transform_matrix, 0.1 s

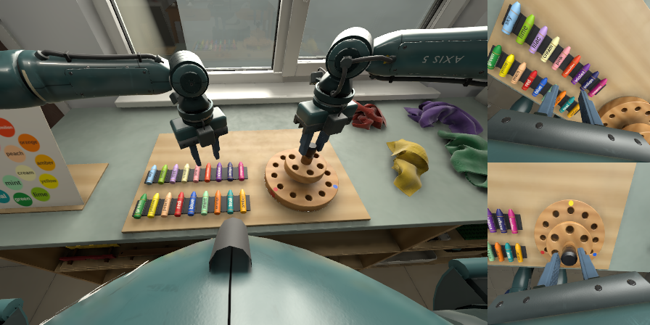R 423 -186 153, 1 1 -100, 27 -96 -1, 34. L 433 74 121, 0 -1 -100, 43 -90 0, 39. Base. Head -3 49. Camera 107 -4 467, 66 -3 -75, -5 -100 0
right matrix: 0.963 0.270 0.005 0.423 0.270 -0.963 0.011 -0.186 0.008 -0.009 -1.000 0.153; gripper: 0.034
left matrix: 0.902 0.431 -0.001 0.433 0.431 -0.902 -0.006 0.074 -0.004 0.005 -1.000 0.121; gripper: 0.039
base: 0.000 0.000 0.000
head: -0.051 0.850

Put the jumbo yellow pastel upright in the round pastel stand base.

right matrix: 0.711 0.703 0.001 0.423 0.703 -0.711 0.004 -0.186 0.003 -0.002 -1.000 0.153
left matrix: 0.902 0.431 -0.002 0.434 0.431 -0.902 -0.006 0.074 -0.004 0.004 -1.000 0.121
